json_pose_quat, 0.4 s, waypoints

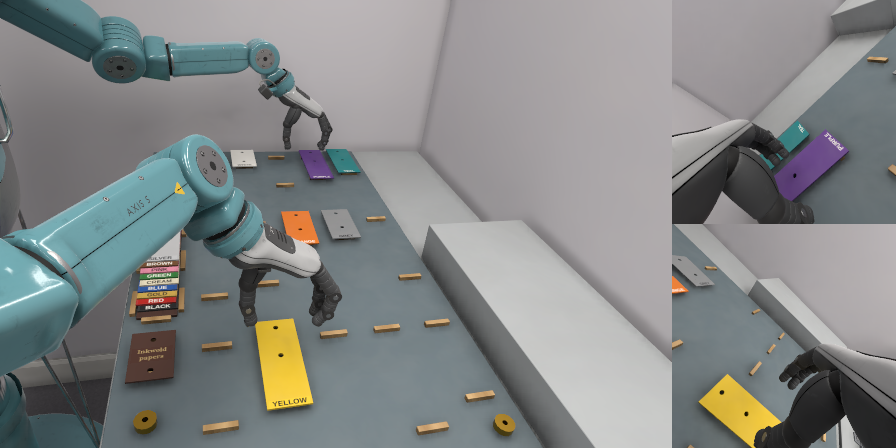R 497 -195 105, 0 0 -100, 100 0 0, 65, tips 15 7 124, 21 87 126, 4 87 125. L 641 407 73, 0 0 -100, -100 0 0, 65, tips 15 -7 124, 22 -86 126, 4 -87 126. Base. Camera 413 -629 512, 26 81 -52, 97 -24 10
{"right": {"position": [0.497, -0.195, 0.105], "rotation": [0.000, 0.708, 0.706, 0.000], "gripper": 0.065, "thumb": [0.015, 0.007, 0.124], "index": [0.021, 0.087, 0.126], "middle": [0.004, 0.087, 0.125]}, "left": {"position": [0.641, 0.407, 0.073], "rotation": [0.001, -0.708, 0.706, 0.001], "gripper": 0.065, "thumb": [0.015, -0.007, 0.124], "index": [0.022, -0.086, 0.126], "middle": [0.004, -0.087, 0.126]}, "base": [0.000, 0.000, 0.000]}

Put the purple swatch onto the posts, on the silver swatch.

{"right": {"position": [0.497, -0.195, 0.104], "gripper": 0.066}, "left": {"rotation": [0.000, -0.707, 0.707, 0.000], "gripper": 0.066}}
